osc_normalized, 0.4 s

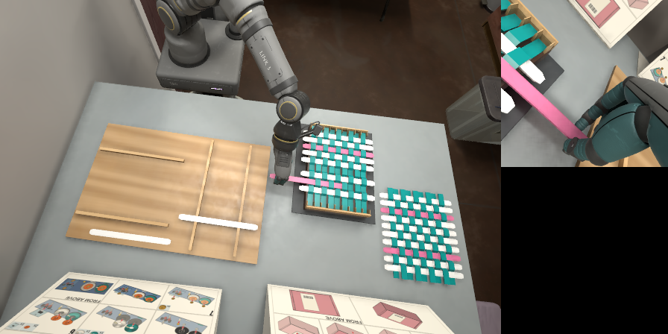R 506 350 39, 0 0 -100, 100 -6 0, 5, tips 12 28 105, 13 53 105, 6 37 61. Base. Camera 717 257 690, -33 1 -94, -10 99 5

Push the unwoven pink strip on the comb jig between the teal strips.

[0.007, 0.220, -0.004, 0.000, 0.000, 0.000, 0.96, 0.000, 0.000, 0.000, 0.000, 0.000, 0.000, 0.000, 0.000, 0.000, 0.000, 0.000, 0.000]
